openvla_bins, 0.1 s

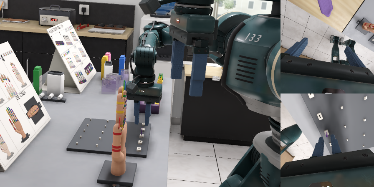R 5 86 1376, -4 94 33, -98 -10 17, 21. L 82 -24 787, -7 96 27, -19 -27 94, 110. Base. Camera 512, 7 -96 -27

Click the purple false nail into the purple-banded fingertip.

128 128 128 126 123 126 49 128 128 128 128 128 128 255 128 128 128
